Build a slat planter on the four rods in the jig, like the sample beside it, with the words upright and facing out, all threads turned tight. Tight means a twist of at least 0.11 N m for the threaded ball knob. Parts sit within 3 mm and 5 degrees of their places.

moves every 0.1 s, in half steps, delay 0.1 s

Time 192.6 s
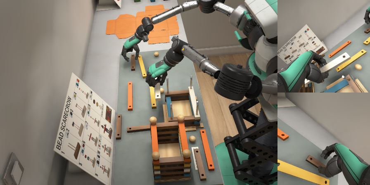C542 R464740596499600498400499496031t515524624i524570625m506570626r490540566l479538560e570673612 L501711503500600502600500501016t514468624i524437626m506437625r490460562l481464558e558647424

L544504462
L522514482
hold
hold
hold
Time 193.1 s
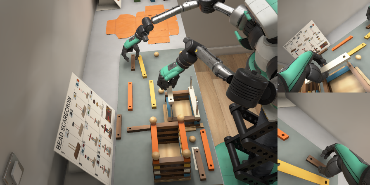C542 R464740596499600498400499496031t515524625i524570625m506570626r490540566l479538560e570673612 L511709494501600502600499504016t514468624i524437626m506437625r490460562l481464558e563645414

L502500498
L502504498500498504500
L502510498502498508500
L502512500502500508500
L502512500502500506500
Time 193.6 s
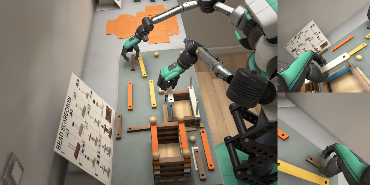C542 R464740596499600498400499496031t515524625i524570625m506570626r490540566l479538560e570673612 L511711494497600503600503505016t514468624i524437626m506437625r490460562l481464558e563646414

L502510500
L500510500
L500512500
L500512502
L502512502
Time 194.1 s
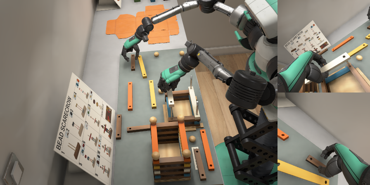C542 R464740596499600498400499496031t515524625i524570625m506570626r490540566l479538560e570673612 L511713494495600503600504505016t514468624i524437626m506437625r490460562l481464558e563647414

L502512500
L502510498
L500506498
L500504498
L500504500
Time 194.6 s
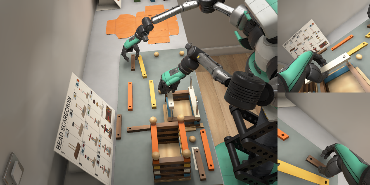C542 R464740596499600498400499496031t515524625i524570625m506570626r490540566l479538560e570673612 L511716494496600503600504505016t514468624i524437626m506437625r490460562l481464558e562648414

hold
L502502500
hold
hold
hold
L500506500500500496500
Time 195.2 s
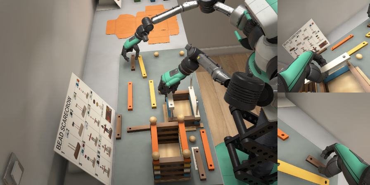C542 R464740596499600498400499496031t515524625i524570625m506570626r490540566l479538560e570673612 L511717494495600503600504505016t514468624i524437626m506437625r490460562l481464558e562648414

L498516500500500494500e496502504
L498526500e494504508
L500530500
L502540500
L502546500
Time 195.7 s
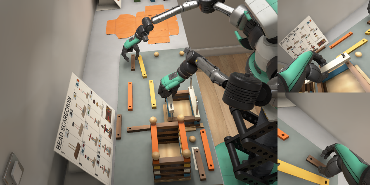C542 R464740596499600498400499496031t515524625i524570625m506570626r490540566l479538560e570673612 L511723494498600503600502505016t514468624i524437626m506437625r490460562l481464558e561649415

L500552500
L500552500
L500540500
L500526500e494506508
hold
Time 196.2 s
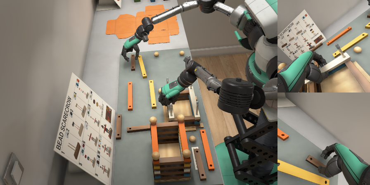C542 R464740596499600498400499496031t515524625i524570625m506570626r490540566l479538560e570673612 L511734494498600503600502505016t514468624i524437626m506437625r490460562l481464558e557655417

L502502500
hold
hold
R502512500
R502526500
R502530502
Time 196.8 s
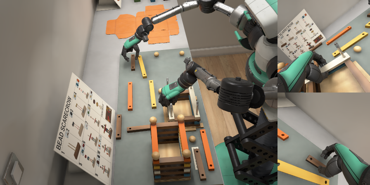C542 R464740596499600498400499496031t515524624i524570625m506570626r490540566l479538560e570673612 L511735494498600503600502505016t514468624i524437626m506437625r490460562l481464558e557655417

R502524500
R502520500
R502520500
R500516500
R500510500
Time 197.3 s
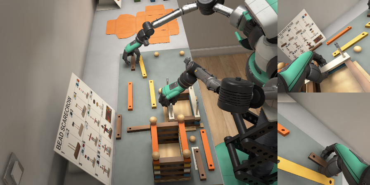C542 R465747597499600498400499496031t515524625i524570625m506570626r490540566l479538560e569675612 L511735494498600503600502505016t514468624i524437626m506437625r490460562l481464558e557655417

R500506500
R500502500
hold
hold
Rt500503500i500497500m500496500
R498498500t500505500i500495500m500494500
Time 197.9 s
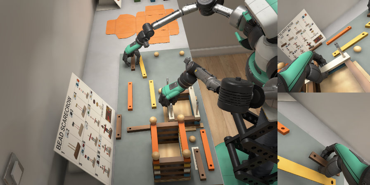C542 R465749597499600498400499496031t515524625i524570625m506570626r490540566l479538560e569676612 L511735494498600503600502505016t514468624i524437626m506437625r490460562l481464558e557655417

Rt500505500i500494500m500494500
Rt500505500i500494500m500494500
Rt500505500i500494500m500494500
Rt500500499i499499500m500497500
Rt501510497i499496498m500496497r500501499l500501499
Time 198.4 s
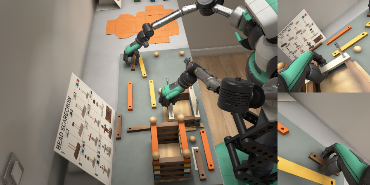C542 R464749597499600498400499496019t515529625i524563626m506563626r490540566l479538560e569676612 L511735494498600503600502505016t514468624i524437626m506437625r490460562l481464558e557655417

Rt502520493i498492496m500492495r500500497l500500497
Rt503527490i498488495m500489494l501500497
Ri498488496r500500497l501500497
Rt503525491l502498500
Rm499488495
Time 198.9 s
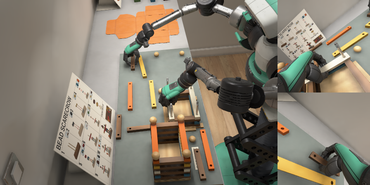C542 R464749597499600498400499496016t515531624i523562625m507562625r491540563l479539557e569676612 L511735494498600503600502505016t514468624i524437626m506437625r490460562l481464558e557655417

hold
Rl502498501
hold
Rr499500499l501499501
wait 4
R510472488500494500500 L500500500t502487496i499507498m500506498l500501500
R520448474500486500500 L500494498t500499500i500501500m500501500l500499500
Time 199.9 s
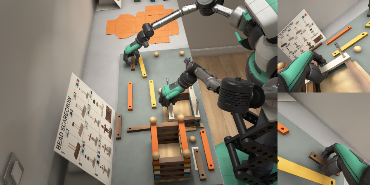C542 R464749597499600498400499496016t515531624i523562625m507562625r490540562l481535558e569676612 L511735494498600503600502505016t514468624i524437626m506437625r490460562l481464558e557655417

R540436448500472500500 L500466498t500501500i500499500m500499500l500499500
R560444424500458500500e538480526 L500434490500504500500t500501500i500498500m500498500l501500500
R570446410500450500500 L496406462500520500500t500501500i500498500m500498500
R574450408500448500500 L492394430500536498500t500502500i500497500m500497500
R574452406500448498500 L490396408500546498500t500508500i500492500m500492500r500500502l500499500e586498390
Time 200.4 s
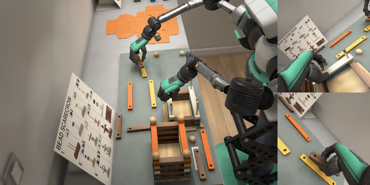C542 R477734581499600498406498466016t515531624i523562625m507562625r490540562l481535558e577672617 L510721490499600503600502497022t514471625i524435626m506434625r490459562l480464558e562651411

R572454406500448498500 L488408398500552498500t500511500i500489500m500489500e588516396
R572454406500446498500 L488432388500558500500t501509500m500492500e584540406
R572456408498446498500 L486454378498564500500r500500502l500499500e576558418
R572456408498448498500 L484478370498566500500i500499499l500499500e566558436
R572454408498448498500 L482492368498568500500r500500502l500499500
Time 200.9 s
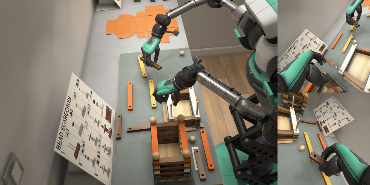C542 R496723557499600499431499428016t515531624i523562625m507562625r490540562l481535558e582671620 L508703462501600503587501450043t515482625i524423626m506424625r490460565l479463558e583657386

R572454406500448498500 L484504368498570500500l500499500
R572456406500448498500 L486512368498572500500
R572456406500448498500 L486514368498570500500l500499501
R572456408498446498500e468476474 L486516372498568500500
R574458406498446498500e462472468 L488512394498556502500l500499501e470504516
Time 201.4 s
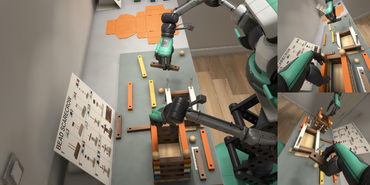C542 R514711534500600499470499405016t515531624i523562625m507562625r490540562l481535558e579667617 L504705428502600502544501410044t515482625i524424625m506424625r490459566l479462559e590669379

R570466408498448498500e460474464 L490508424498542502500e470494514
R556488428500460498500e464488470 L496504460498524500500
R538510454500474498500e474500480
R518516480e486506490
R506506494498496500500e496500496
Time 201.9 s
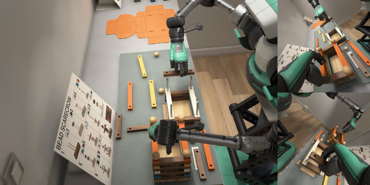C542 R528708516500600500504500400016t515531624i523562625m507562625r490540562l481535558e570663610 L503707414502600502520501402044t515482625i524424625m506424625r490459566l479461560e585669382

hold
R500498500 L500498500
hold
R500504502496500500500
R500508502492500500500
R500512502492500500500
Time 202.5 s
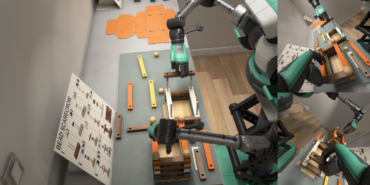C542 R528708516500600498505498400016t515531624i523562625m507562625r490540562l481535558e570663610 L503707414502600501520501402044t515482625i524424625m506424625r490459566l479461560e584669382

R500512502
R500512500
R500512500
R500512500
R500512500
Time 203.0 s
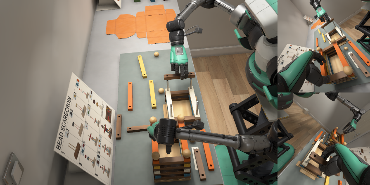C542 R528712516500600495505495400016t515531624i523562625m507562625r490540562l481535558e571666611 L503707414502600501520501402044t515482625i524424625m506424625r490459566l479461560e584669382

R500510500
R500510502
R502510502
hold
R502504500
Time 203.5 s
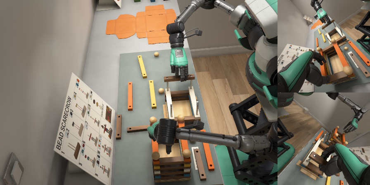C542 R528715516500600495505495400016t515531624i524562625m507562625r490540562l481535558e571667612 L503707414502600501520501402044t515482625i524424625m506424625r490459566l479461560e584669382

R500504500
hold
hold
hold
R500506500502500500500
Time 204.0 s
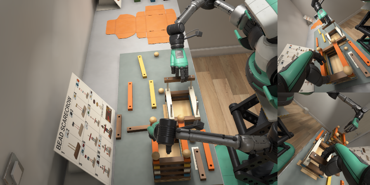C542 R528716516500600495505495400016t515531624i524562625m507562625r490540562l481535558e571667612 L503707414502600501520501402044t515482625i524424625m506424625r490459566l479461560e584669382

R500516498504500500500
R500528498504500500500
R500536500
R502548500e494510496
R502552500e494510496
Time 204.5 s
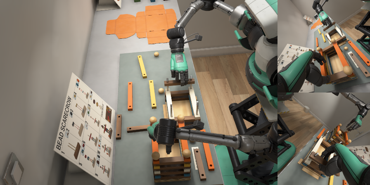C542 R528722516501600497504497400016t515531624i524562625m507562625r490540562l481535558e569669611 L503707414502600501520501402044t515482625i524424625m506424625r490459566l479461560e584669382

R502544500
R500532500
R500514500
R500504500
hold
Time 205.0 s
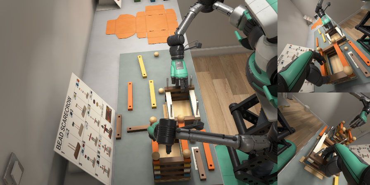C542 R528730516500600497504497400016t515531624i524562625m507562625r490540562l481535558e568671611 L503707414502600501520501402044t515482625i524424625m506424625r490459566l479461560e584669382

hold
Rt501513496i499494498m500494497l500500501
R500494500t500501500i500499500m500499500l500501500
R500468500t500499500i500501500m500501500l501500500
R494438494t500499500i500502500m500502500l501500500
R470414472t500499500i500502500m500502500e476464472
R444406448t500498500i500503500m500503500e452456440
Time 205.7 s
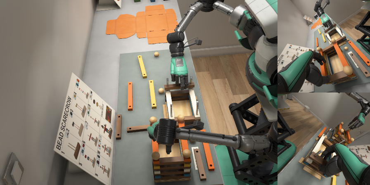C542 R527724516500600497504497400021t515528624i524564625m507564625r490540562l480535558e569669611 L503707414502600501520501402044t515482625i524424625m506424625r490459566l479461560e584669382

R428416432502498500500t500493500i500508500m500509500r500500502l500501500
R422438428t500490500i500510500m499511500l499503501
R418484424500498500500r500501503
R414524422500498500500r500500502l500502501e440514400
R412548420t500498500i500502500r500500502e444526392
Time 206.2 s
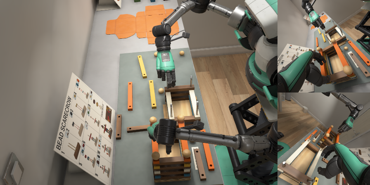C542 R508708498501600498506498400041t515519624i524575625m506575625r490541564l479538559e552664586 L503707414502600501520501402044t515482625i524424625m506424625r490459566l479461560e584669382

R412552420500498502500l500501500e452530384
R414556420r500500501
R416554424502498502500
R432576440
R452596456
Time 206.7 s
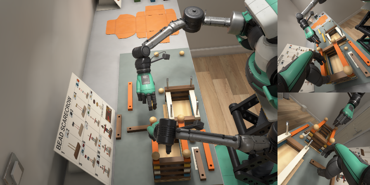C542 R488720480502600499508498400043t515518624i524576625m506576626r490540566l479539559e544671560 L503707414502600501520500402044t515482625i524424625m506424625r490459566l479461560e584669382

R474598478
R490578494
R496546504
hold
R500502500
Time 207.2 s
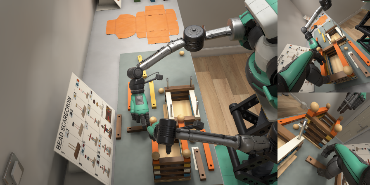C542 R482739474502600499508499400044t515518624i524576625m506576626r490540566l479539560e544684545 L503707414502600501520501402044t515482625i524424625m506424625r490459566l479461560e584669382

hold
R500502500t500502500i500498500m500497500
R500514502t500505500i500495500m500495500e500500500
R500526504m500495500
R500532502t500505500i500495500m500495500
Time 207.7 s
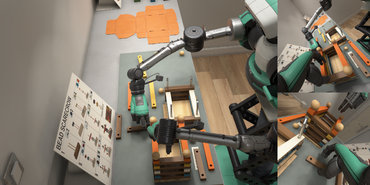C542 R482741474501600499508499400040t515519624i524574625m506574626r490540566l479539560e544684545 L503707414502600501520501402044t515482625i524424625m506424625r490459566l479461560e584669382

R500534500t500504500i500495500m500495500
R502528498t500504500i500495500m500495500
R502520498t500504500i500495500m500495500
R500510498t500504500i500495500m500495500
R500504500t500504500i500495500m500494500
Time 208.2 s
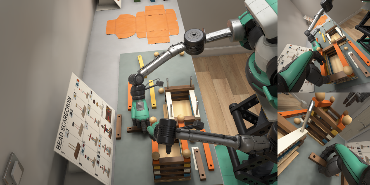C542 R482748474501600499508499400025t515526624i524566625m506566626r490540566l479539560e544688544 L503707414502600501520501402044t515482625i524424625m506424625r490459566l479461560e584669382

Rt500504500i500495500m500494500
Rt499500500i500495500m500499500
Rt500509498i499497499m500496498
Rt502519494i499494497m500492496r500500497l501500498
Rt503528490i498490496m499488494
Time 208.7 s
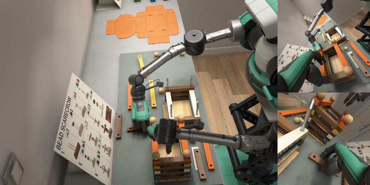C542 R482749474501600499508499400019t515527625i524561626m506561626r490540566l479539560e544688544 L503707414502600501520501402044t515482625i524424625m506424625r490459566l479461560e584669382

Rt503526491i498489496r500500497l501500497
Ri498487496m499487494r500500498l502498500
Rl502498500
hold
Rl502498501
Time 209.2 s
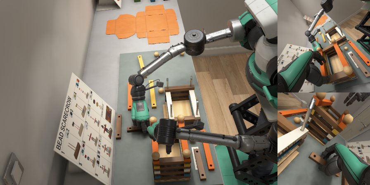C542 R482749474501600499508499400016t515530624i524561625m506561625r490540562l480537557e544688544 L503707414502600501520501402044t515482625i524424625m506424625r490459566l479461560e584669382

hold
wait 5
R502464500
R504426500
R508390500
R516376502
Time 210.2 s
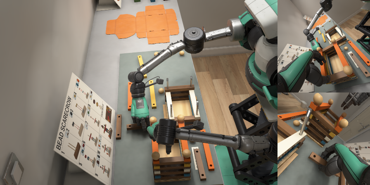C542 R482742474501600499508499400016t515530624i524561625m506561625r490540562l481535558e543685546 L503707414502600501520501402044t515482625i524424625m506424625r490459566l479461560e584669382

R530368500
R544372500500500500500
R560380500e510428552
R576394500500502500500
R602432500
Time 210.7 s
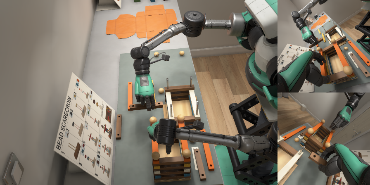C542 R491711474500600499508499400016t515530624i524561625m506561625r490540562l481535558e544669557 L503707414502600501520501402044t515482625i524424625m506424625r490459566l479461560e584669382

R622474498500502498500e522462580
R634504498498502498500e524468574
R630518498498504498500
R602528500
R566532500
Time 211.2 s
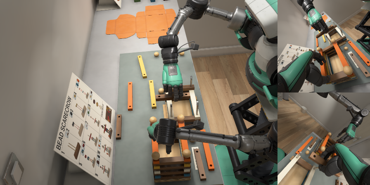C542 R520703473500600498505498400016t515530624i524561625m506561625r490540562l481535558e549658575 L503707414502600501520501402044t515482625i524424625m506424625r490459566l479461560e584669382

R530524500
R510510498
hold
hold
R500500500
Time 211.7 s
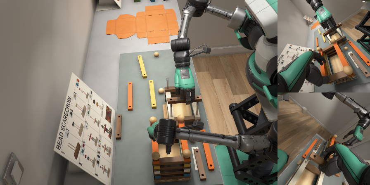C542 R529708473501600498505498400016t515530624i524561625m506561625r490540562l481535558e550658578 L503707414502600501520501402044t515482625i524424625m506424625r490459566l479461560e584669382

R500504502498500500500
R500510502494500498500
R500512502492500498500
R500512502
R500510500
R500510500
